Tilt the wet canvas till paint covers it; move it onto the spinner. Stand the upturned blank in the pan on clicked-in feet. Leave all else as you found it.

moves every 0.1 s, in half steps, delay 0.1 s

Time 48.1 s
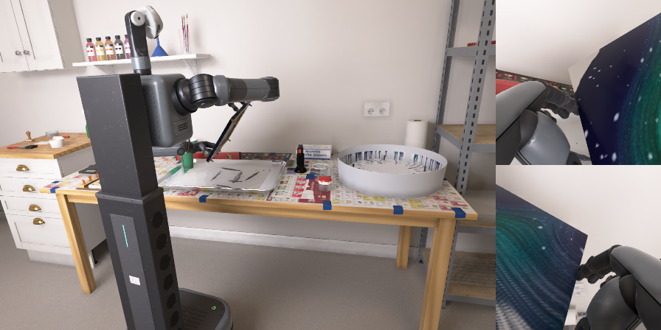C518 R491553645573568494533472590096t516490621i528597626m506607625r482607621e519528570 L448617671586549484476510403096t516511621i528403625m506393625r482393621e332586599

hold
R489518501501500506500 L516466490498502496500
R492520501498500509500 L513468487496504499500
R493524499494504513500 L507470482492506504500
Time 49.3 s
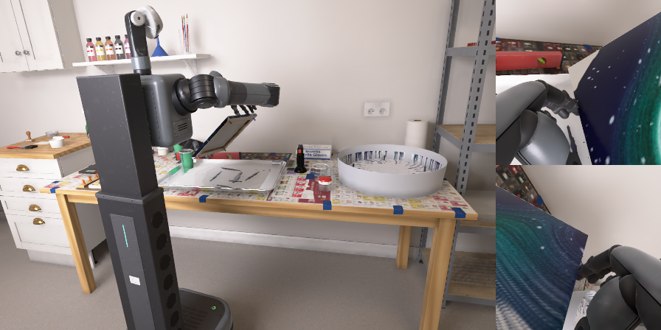C518 R493563641547582468550506586095t517490622i528597626m506607625r482607621e519534569 L436617662564566460464480409096t516511621i528404625m506393625r482393621e319564615

R488544490483508527500 L495468472479512522500
R486546489481508529500 L498468475479514522500
R485546487481508529500 L498470477479514522500
R481546485483508527500 L498470477479512522500
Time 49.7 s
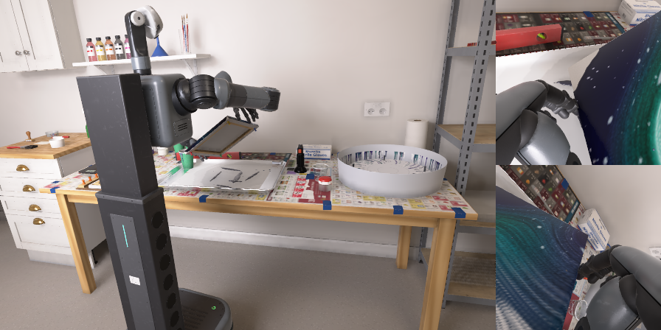C518 R494570638528584453554527580095t518490622i528598625m506607625r482607621e519538568 L429616658547570446462461416096t516511621i528404625m506393625r482393621e318554621

R481548482484508528500i500496501 L501472477481512520500
R480546481484508528500 L501472477479512522500
R480548481483508530500 L502472478481512523500
R477548481483508530500i500495501 L504474483481514523500
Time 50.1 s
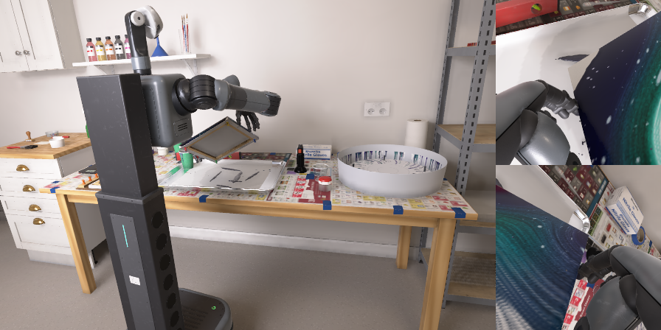C518 R494578634508579440554547570095t518491622i528598625m506607625r482607621e519542566 L423615654530568433464443426096t516511621i528404626m506393625r482393621e321549626

R473548480483508530500 L504474480480512525500
R471544479484508528500t513500500 L505476481481512523500
R469540477486508527500 L507478482482512522500
R470534483488506524500t512500500 L510480485485510519500
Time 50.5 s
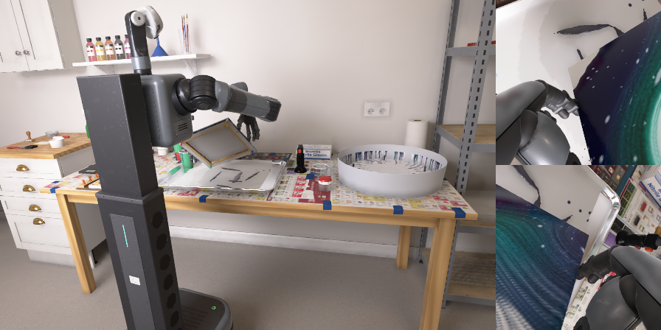C518 R493586629489570429549566557095t519491622i528598625m506607625r482607621e519547564 L418612651511562422469427438096t515511621i528404626m506393625r482393621e326547630

R472526487492504519500i499494501 L513482485489506514500
R475516495496500515500 L517488486492502506500
L520490488496500502500
Rt511500500
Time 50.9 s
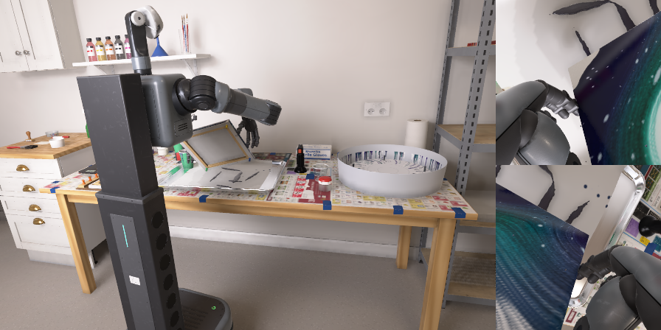C518 R492591625478562424544575548095t519491622i528598625m506607625r482607621e518550563 L415611650500556417474420446096t516511621i528404626m506393625r482393621e330546632

hold
Rt510500500i499493501
R476502504e503490503 L523488491
Rt509500500e503490503
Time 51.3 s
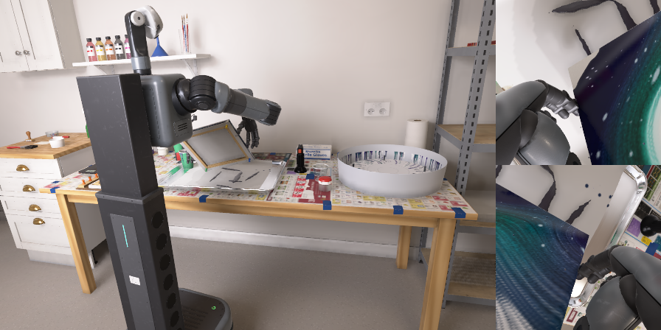C518 R492591625478561424544576548095t519490622i528598625m506607625r482607621e518550563 L415611650500555417474419447096t515511621i528404626m506393625r482393621e331547632

Ri499493502
hold
hold
Rt509500500
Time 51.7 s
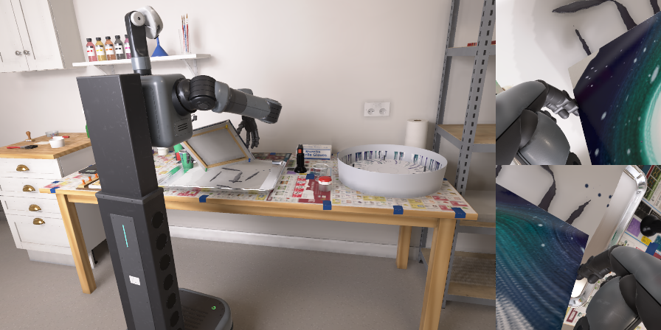C518 R492591625478561424544576548095t519491622i528597626m506607625r482607621e519548563 L415611650500555417475419447096t516511621i528404626m506393625r482393621e331547632

Ri499495501
Rt508500500
Ri500496500
Rt508500500i500497500
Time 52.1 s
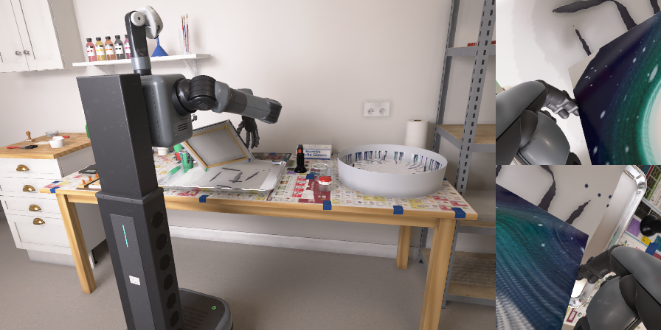C518 R492591625478561424544575548095t518491622i528597626m506607625r482607621e519548563 L415611650500555417475419447096t516511621i528404626m506393625r482393621e331547632

Rt508500500
hold
Rt508500501
hold
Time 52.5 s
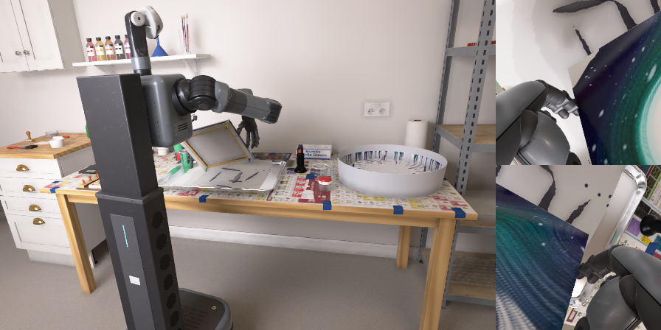C518 R492591625478561424545575548095t518492622i528599625m506607625r482607621e519548563 L415611650500555417475419446096t516511621i528404626m506393625r482393621e331547632

Rt508500500i499495501
Rt508499499i499494501
hold
Rt508500500
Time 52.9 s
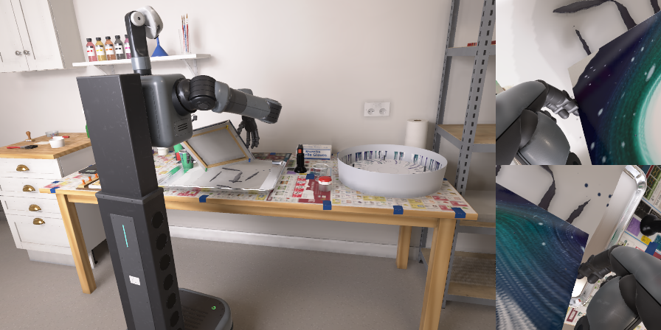C518 R492591625478561424545576548095t518492622i528599625m506607625r482607621e519548563 L415611650500556417475420446096t516511621i528404626m506393625r482393621e331547632

Ri499493502
hold
Rt509500501i499492502
hold
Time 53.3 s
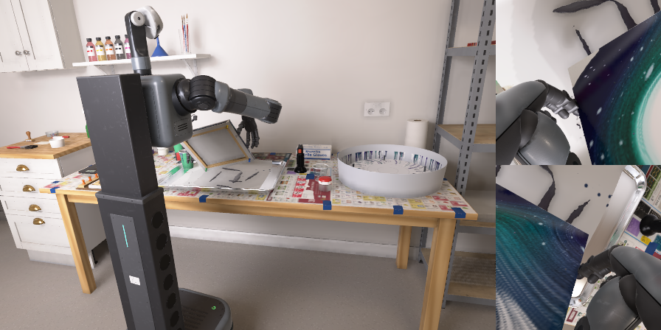C518 R492591625478561424545575548094t517492622i528599626m506607625r482607621e519548563 L415611650500555417475419446096t516511621i528404626m506393625r482393621e331547632

Ri499493501
Rt509500500i499494501
R477502502504496508500
Ri499495501
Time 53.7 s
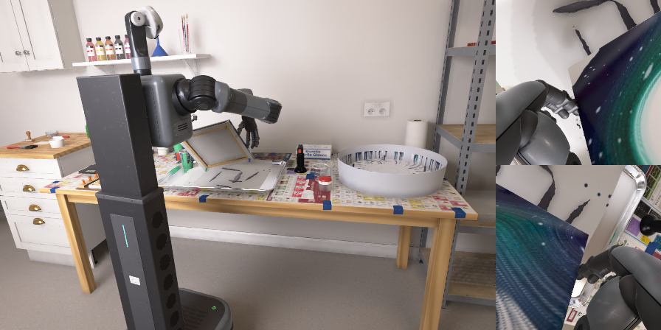C518 R492591625478561424545575548095t517491622i528598626m506607625r482607621e519548563 L415611650500555417475419446096t516511621i528404626m506393625r482393621e331547632

hold
R476500504
hold
hold
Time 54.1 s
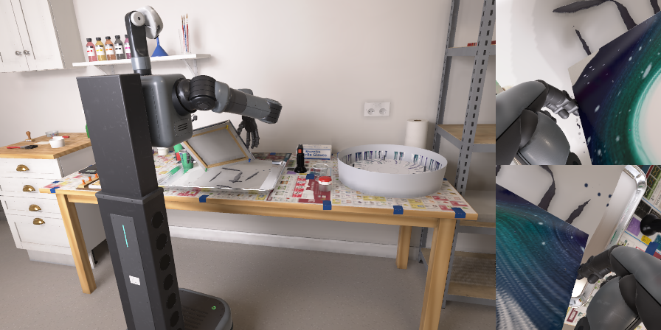C518 R492592625477561424545575548095t518492622i528598626m506607625r482607621e519548563 L415611650500555417475419446096t516511621i528404626m506393625r482393621e331547632

hold
Ri500495501
hold
hold
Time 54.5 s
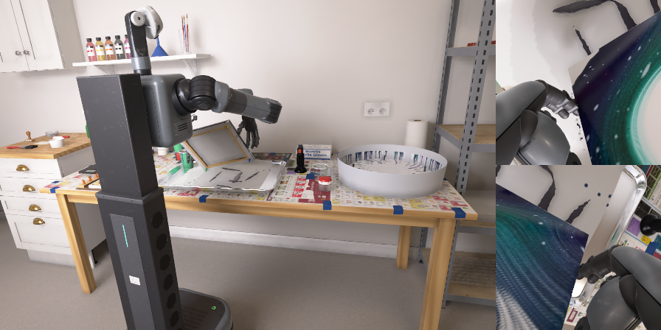C518 R492591625477561424545575548095t517492622i528598625m506607625r482607621e519548563 L415611650500555417475419446096t516511621i528404626m506393625r482393621e331547632

hold
Ri500495501
hold
Ri500496501
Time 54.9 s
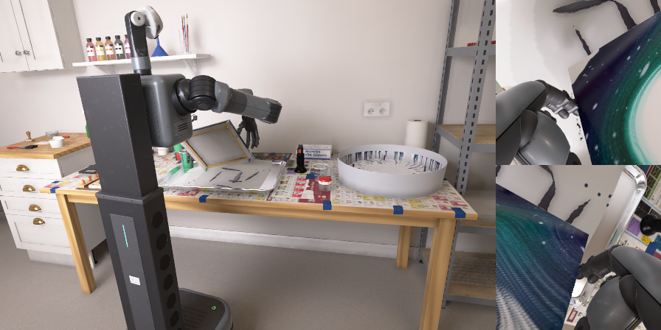C518 R492591625477561424545576548094t518492622i528599625m506607625r482607621e519548563 L415611650500555417475419446096t516511621i528404626m506393625r482393621e331547632

hold
hold
hold
hold
